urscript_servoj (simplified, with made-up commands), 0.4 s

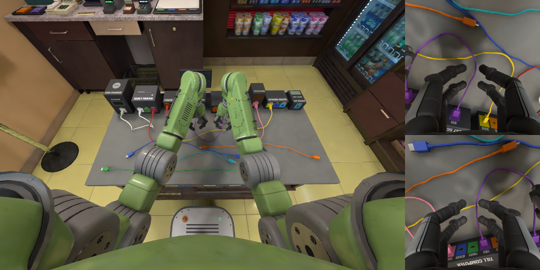R joints -10 -1 75 37 123 145 58, 537 -114 68, -1 1 -100, 26 97 1, 21, tips 19 -19 147, 18 19 147, -18 19 147, -18 -19 147. L joints -20 5 73 31 126 141 73, 537 31 68, -2 0 -100, -30 95 1, 22, tips 18 19 147, 18 -19 147, -18 -19 147, -18 18 147. Torso joints 652. Base. Head 0 58. Camera 103 -4 672, 53 0 -85, 0 -100 0
right: servoj([-0.1802, -0.0253, 1.3165, 0.6433, 2.1434, 2.5332, 1.0036])
right: rq_move(212)
right: set_thumb([0.019, -0.019, 0.147])
right: set_index([0.018, 0.019, 0.147])
right: set_middle([-0.018, 0.019, 0.147])
right: set_ring([-0.018, -0.019, 0.147])
left: servoj([-0.3431, 0.0882, 1.2676, 0.5390, 2.1953, 2.4596, 1.2692])
left: rq_move(211)
left: set_thumb([0.018, 0.019, 0.147])
left: set_index([0.018, -0.019, 0.147])
left: set_middle([-0.018, -0.019, 0.147])
left: set_ring([-0.018, 0.018, 0.147])
set_torso([0.652])
set_base([0.000, 0.000, 0.0000])
set_head([0.0000, 1.0124])

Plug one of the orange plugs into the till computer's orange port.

right: servoj([-0.1874, -0.0244, 1.3175, 0.6421, 2.1384, 2.5351, 1.0080])
right: set_thumb([0.019, -0.019, 0.146])
left: servoj([-0.3371, 0.0803, 1.2738, 0.5426, 2.1977, 2.4603, 1.2636])
left: set_ring([-0.018, 0.019, 0.146])
set_base([-0.001, -0.048, -0.0008])
set_head([-0.0027, 1.0112])
